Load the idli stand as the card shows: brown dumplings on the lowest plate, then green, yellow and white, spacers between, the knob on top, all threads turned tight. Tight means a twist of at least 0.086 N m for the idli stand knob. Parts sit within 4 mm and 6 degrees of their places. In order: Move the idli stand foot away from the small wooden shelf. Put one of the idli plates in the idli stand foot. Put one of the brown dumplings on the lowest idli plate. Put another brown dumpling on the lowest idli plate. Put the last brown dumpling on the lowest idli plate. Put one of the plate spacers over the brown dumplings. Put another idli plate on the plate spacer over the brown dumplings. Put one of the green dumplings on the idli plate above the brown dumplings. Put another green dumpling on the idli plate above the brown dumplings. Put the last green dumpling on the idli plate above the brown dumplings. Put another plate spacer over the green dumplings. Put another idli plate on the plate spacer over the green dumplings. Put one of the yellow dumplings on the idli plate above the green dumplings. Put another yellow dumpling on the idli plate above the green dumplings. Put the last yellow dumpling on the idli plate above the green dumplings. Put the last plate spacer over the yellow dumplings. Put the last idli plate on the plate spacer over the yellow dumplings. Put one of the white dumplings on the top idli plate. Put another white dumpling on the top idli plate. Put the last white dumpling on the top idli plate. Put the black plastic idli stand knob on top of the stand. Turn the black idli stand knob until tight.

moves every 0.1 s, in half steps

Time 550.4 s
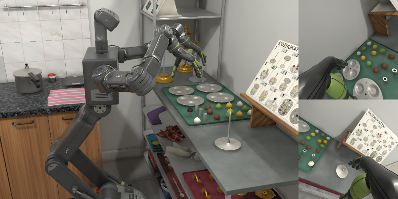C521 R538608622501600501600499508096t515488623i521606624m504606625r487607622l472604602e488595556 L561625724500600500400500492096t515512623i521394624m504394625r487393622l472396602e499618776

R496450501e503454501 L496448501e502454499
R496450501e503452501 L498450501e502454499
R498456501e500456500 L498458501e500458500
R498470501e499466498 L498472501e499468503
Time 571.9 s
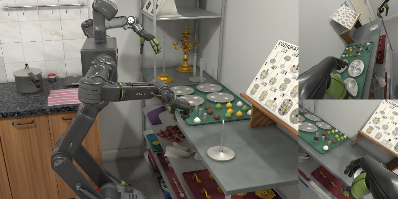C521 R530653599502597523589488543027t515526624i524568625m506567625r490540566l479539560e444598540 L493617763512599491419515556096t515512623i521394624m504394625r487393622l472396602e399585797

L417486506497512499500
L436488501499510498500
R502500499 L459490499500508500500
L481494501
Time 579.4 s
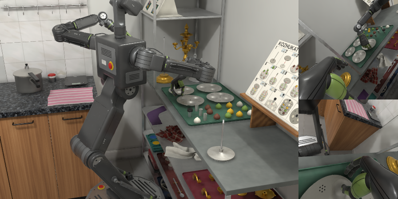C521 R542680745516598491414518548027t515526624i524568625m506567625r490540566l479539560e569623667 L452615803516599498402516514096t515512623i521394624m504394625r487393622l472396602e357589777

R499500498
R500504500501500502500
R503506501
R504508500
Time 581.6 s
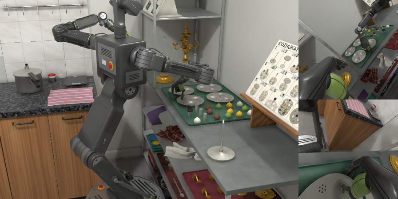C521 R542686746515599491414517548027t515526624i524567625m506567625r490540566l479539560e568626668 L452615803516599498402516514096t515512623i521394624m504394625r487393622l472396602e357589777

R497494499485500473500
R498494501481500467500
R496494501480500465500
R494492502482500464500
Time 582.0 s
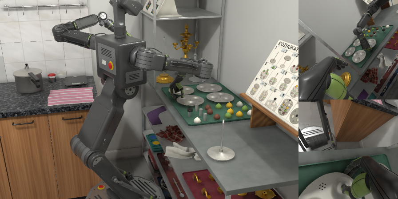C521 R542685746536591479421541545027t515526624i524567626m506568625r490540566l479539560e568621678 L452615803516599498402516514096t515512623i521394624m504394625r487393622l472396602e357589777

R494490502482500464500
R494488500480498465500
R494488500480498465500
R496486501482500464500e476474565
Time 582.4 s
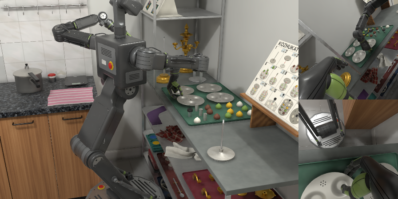C521 R542683746558575467435567536027t515526624i524568626m506568626r490540566l479539560e564616691 L452615803516599498402516514096t515512623i521394624m504394625r487393622l472396602e357589777

R496486501483500466500e471476565
R497488499481500467500e468482562
R499490498481500469500
R503494497488500479500
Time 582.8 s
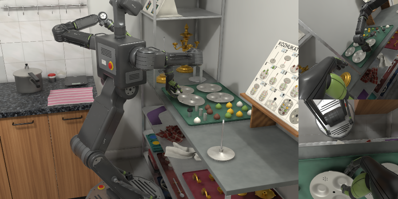C521 R542680747572556459452583527027t515526624i524568626m506568626r490540566l479539560e558612703 L452615803516599498402516514096t515512623i521394624m504394625r487393622l472396602e357589777

R506496493
R506498493499500498500
hold
hold
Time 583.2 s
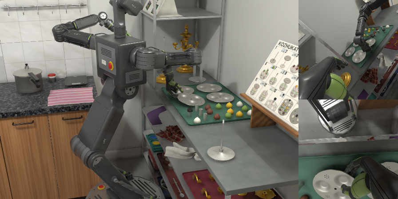C521 R543680746576549457457587524027t515526624i524568626m506568626r490540566l479539560e557612704 L452615803516599498402516514096t515512623i521394624m504394625r487393622l472396602e357589777

hold
R506502493505498509500t500505500i500494500m500494500
R515504488512498519500
R516506485516500526500t500505500i500494500m500494500
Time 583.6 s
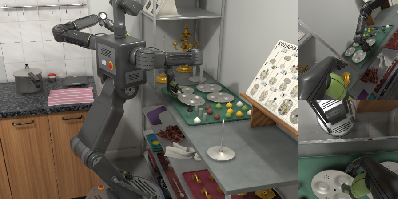C521 R544680745573555459452583527020t515529624i524564626m506564626r490540566l479539560e560612700 L452615803516599498402516514096t515512623i521394624m504394625r487393622l472396602e357589777

R513508489516502526500t500502500i500498500m500499500
R506506493511500517500t500505498i499497498m500497498r500500499l500500499
Rt501512496i499494498m500494497r500500497l500500497
Rt501516494i499492497m500492496l501500497
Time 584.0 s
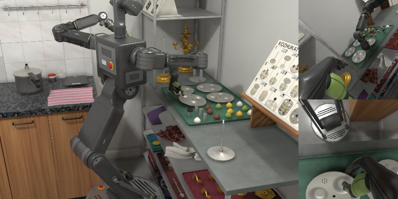C521 R546682744565567464442574533010t516536623i523559624m506561624r490540565l478539558e564613692 L452615803516599498402516514096t515512623i521394624m504394625r487393622l472396602e357589777

Rt501511497m500495498r500500497
Rt501512495i499493497m500494497r500500497l501501498
R501498497t502514494i498492497m499492497l500500498
Rt502516493i498490497m499490496r500500497l500500498
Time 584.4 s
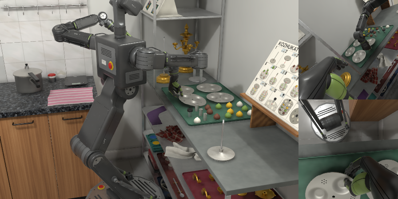C521 R546682744565567464442574533000t516544620i523555623m506557623r491540561l479540555e564613692 L452615803516599498402516514096t515512623i521394624m504394625r487393622l472396602e357589777

R499496498499500498500r500500497l500500498
R494494500495500493500t502517492i498489496m500490496l500501498
R489490504492500486500t503518492i498489496m500490496r499501497l500501498
R482482509487500477500l500501498
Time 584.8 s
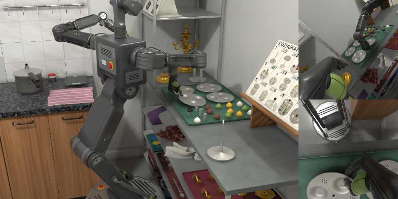C521 R545682745567564463444577531000t516543621i522554624m506555623r491540559l479540553e562613696 L452615803516599498402516514096t515512623i521394624m504394625r487393622l472396602e357589777

R480476510485500473500t503520491i499489496m499489495
R478468511485500472500
R479462508485500472500t503522490r500501499l500501499
R483466506488500475500
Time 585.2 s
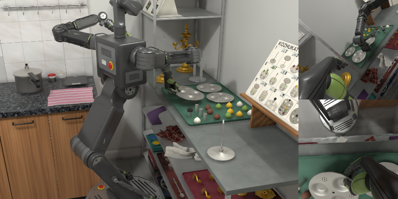C521 R541676747578546457460589522000t516542622i524553624m506555624r490541557l478541552e555610708 L452615803516599498402516514096t515512623i521394624m504394625r487393622l472396602e357589777

R489474504490500480500
hold
R497494499e495508504
R499498496499500498500e498508501
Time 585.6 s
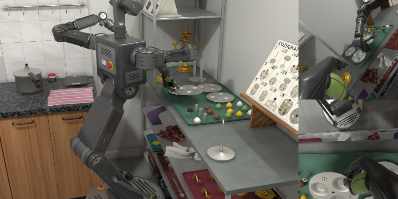C521 R539671748582535454470594517000t516542622i524553624m506555624r490542556l478542551e552609712 L452615803516599498402516514096t515512623i521394624m504394625r487393622l472396602e357589777

hold
R499498498
R500496496
R503488486500496500500e510504487
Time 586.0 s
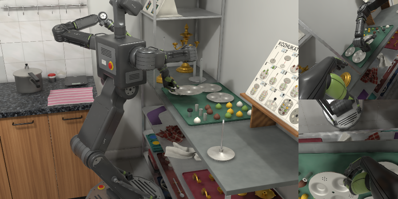C521 R539671748582534454470594517000t516542622i524553624m506555624r490542556l478542551e552609712 L452615803516599498402516514096t515512623i521394624m504394625r487393622l472396602e357589777

R508478471500490500500e521482477
R517466449500484500500e528440472
R522454434499478498500e535430457
R524446422499476498500e539442440
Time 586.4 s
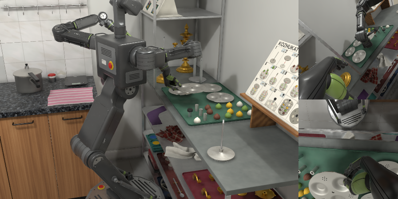C521 R543665739587534464469594514000t516542622i524553624m506555624r490542556l478542551e558600705 L452615803516599498402516514096t515512623i521394624m504394625r487393622l472396602e357589777

R524440418500474500500t503522489r500501500e540442427
R526438417500474500500e534422421
R527442419498474501500e524422418
R525446422497476499500
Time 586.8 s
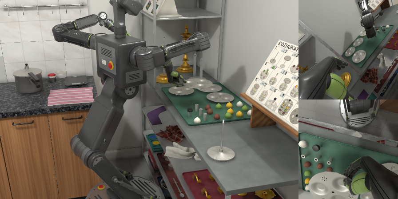C521 R548652722592535483466594507000t516542622i524553624m506555624r490543556l478542551e565586687 L452615803516599498402516514096t515512623i521394624m504394625r487393622l472396602e357589777

R522450429499478498500
R518460446499482498500
R512474465500490500500
R506486483500496500500
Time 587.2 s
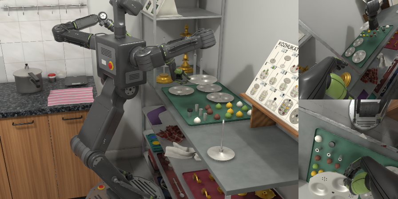C521 R552644711594534495466594503000t516542622i524553624m506555624r490543556l478542551e568579671 L452615802516599498402516514096t515512623i521394624m504394625r487393622l472396602e357589777

hold
hold
hold
R501500497499500498500t504523488m499490495 B499499499
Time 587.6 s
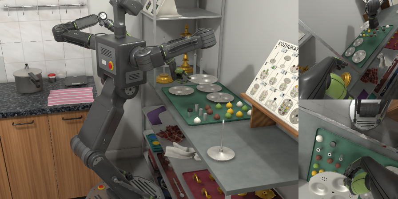C521 R552644711594534496466594502000t516542622i524553624m506555624r490543556l478542551e568579670 L452615803516599498402516514096t515512623i521394624m504394625r487393622l472396602e357589777

B495495491
B487487476
B478478460
B470471446
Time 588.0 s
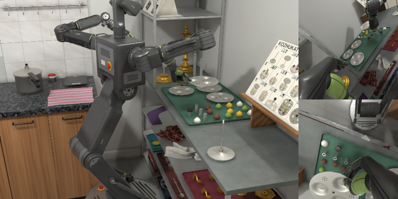C521 R552644699593534489466594504000t516542622i524554624m505555624r490543556l478542551e564579655 L458615797516599496403516520096t515512623i521394624m504394625r487393622l472396602e360589776

B463466436
B460464432
B461465433
B465468438
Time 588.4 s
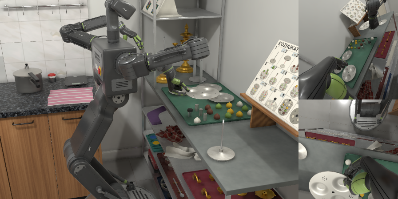C521 R544644656590534472468594511000t516542622i524554624m505555624r490543556l478542551e548579614 L470614771515599494409516539096t515512623i521394624m504394625r487393622l472396602e371589771

B470472447
B479479461
B488488478
hold
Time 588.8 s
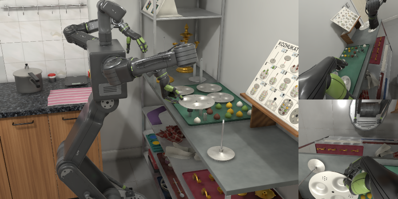C521 R534644632586534461470594515000t516542622i524554624m505555624r490543556l478542551e534579590 L475614754514599493415516550096t515512623i521394624m504394625r487393622l472396602e378589768

hold
hold
hold
hold
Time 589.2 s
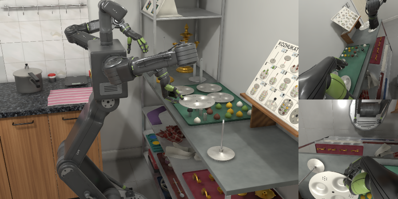C521 R535644634586534461469594514000t517542622i524554624m505555624r490543556l478542551e534579590 L476615757514599492415516550096t515512623i521394624m504394625r487393622l472396602e378589768

hold
R509498484500504500500
R522496474500508500500
R539496457500516500500
